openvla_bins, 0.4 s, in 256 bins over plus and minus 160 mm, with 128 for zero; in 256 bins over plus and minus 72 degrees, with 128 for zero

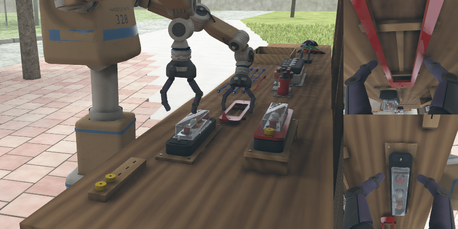R 28 -21 1217, 0 96 28, -93 -10 35, 66, tips 0 -42 146, 0 41 147. L 278 -25 1693, -15 98 -11, 93 10 -34, 98, tips 0 58 146, 0 -57 147. Base. Camera 476, 0 -96 -28

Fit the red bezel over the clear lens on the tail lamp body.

127 128 129 128 128 128 135 128 128 128 128 128 128 128 128 128 128 128 128 189 128 122 128 128 133 128 128 128 128
